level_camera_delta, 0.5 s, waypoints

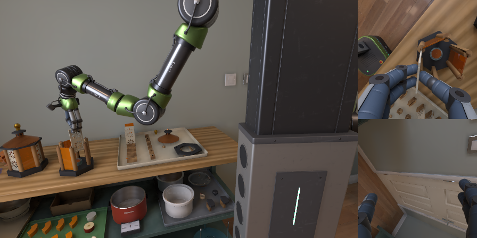R 551 240 1068, 9 54 84, 6 -84 53, 126, tips 0 -75 146, 12 74 147, -12 74 147. L -467 272 810, 7 100 -5, -78 9 62, 0, tips 0 9 145, 12 -6 146, -12 -6 146. Base. Camera 487, -1 29 96, 100 3 0

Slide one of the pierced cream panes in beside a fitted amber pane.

R500500500i500500500m500500500 L501575499500500500501t500498499i500501499m500502499 B500500500
